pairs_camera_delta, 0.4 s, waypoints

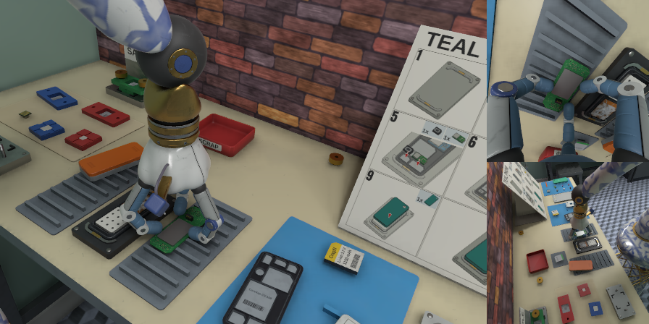R -93 90 565, -7 82 57, -82 -37 43, 42, tips 0 -32 133, 24 15 133, -22 15 133. Base. Camera 407, 7 -82 -57

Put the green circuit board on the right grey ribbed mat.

position x=+0 y=+1 z=+0 rotation rx=+0.0 ry=+0.0 rz=+0.1 grip=+14 thumb thumb_x=+0 thumb_y=-4 thumb_z=+3 index index_x=+6 index_y=+4 index_z=+3 middle middle_x=-10 middle_y=+3 middle_z=+3 | base forward=+0 left=+0 turn_left=+0.0
